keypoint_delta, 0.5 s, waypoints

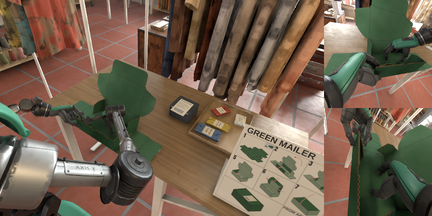R -201 697 621, 0 100 1, -44 -1 90, 51, tips 15 12 124, 23 78 125, 6 78 125, -10 41 64, -22 40 58. L -336 670 613, 67 65 -36, -50 4 -86, 6, tips 13 -39 122, 24 -60 125, 6 -59 123, -10 -41 61, -22 -40 55. Base. Camera 714, 5 66 75, 100 -7 0

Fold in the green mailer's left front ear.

R499514498500499500504501492t500504500i501502500m500501500r500500499l500500500 L502501497503500503496500493t503483494i498510498m499508498r500499499l500499499 B500500500
